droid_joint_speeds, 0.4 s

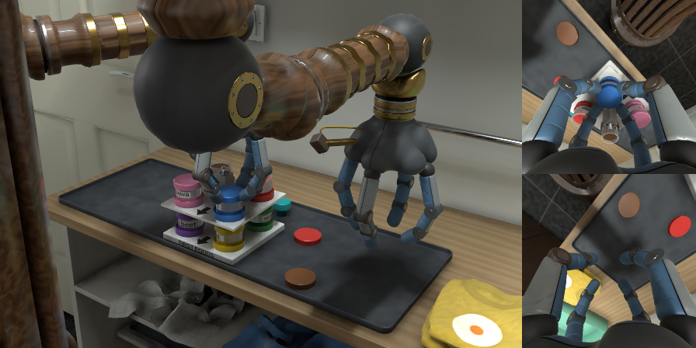R joints 8 -7 -2 99 0 -92 -1, 483 -281 123, 0 0 -100, 100 -8 0, 61, tips 0 -40 179, 41 0 179, 0 41 179, -41 0 179. L joints -16 0 -17 93 0 -93 28, 463 -10 132, 0 0 -100, -100 9 0, 45, tips 0 33 178, 32 0 177, 0 -32 177, -33 0 178. Torso joints 763. Base. Camera -342 -539 571, 80 46 -39, 50 -86 1

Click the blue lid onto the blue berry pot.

[0.00, 0.00, 0.00, -0.01, 0.00, 0.00, 0.00, 0.68, 0.000, 0.000, 0.000, 0.000, 0.000, 0.000, 0.000, 0.000, 0.000, 0.000, 0.000, 0.000, 0.00, 0.01, 0.00, -0.06, 0.00, 0.06, 0.00, 0.85, 0.000, 0.000, 0.000, 0.000, 0.000, 0.000, 0.000, 0.000, 0.000, 0.000, 0.000, 0.000, -0.001, 0.000, 0.000, 0.000]
